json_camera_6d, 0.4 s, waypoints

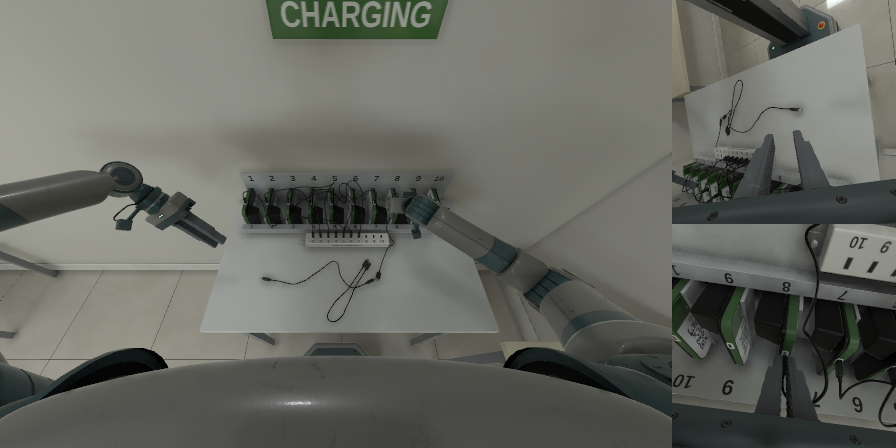R 237 -89 871, 0 -20 98, -100 -1 0, 7. L -353 51 671, 55 59 60, -83 31 46, 28. Base. Head 0 56. Camera 804, 0 -56 -83
{"right": {"position": [0.237, -0.089, 0.871], "rotation": [-0.005, 0.979, 0.203, -1.000, -0.006, 0.003], "gripper": 0.007}, "left": {"position": [-0.353, 0.051, 0.671], "rotation": [-0.080, 0.749, -0.658, -0.833, 0.312, 0.456], "gripper": 0.028}, "base": [0.000, 0.000, 0.000], "head": [-0.002, 0.977]}

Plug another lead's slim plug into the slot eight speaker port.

{"right": {"position": [0.237, -0.089, 0.873], "rotation": [0.006, 0.981, 0.192, -1.000, 0.005, 0.004], "gripper": 0.000}, "left": {"position": [-0.352, 0.050, 0.671], "rotation": [-0.080, 0.747, -0.659, -0.834, 0.312, 0.455], "gripper": 0.028}, "base": [0.001, 0.000, 0.000], "head": [0.004, 0.967]}
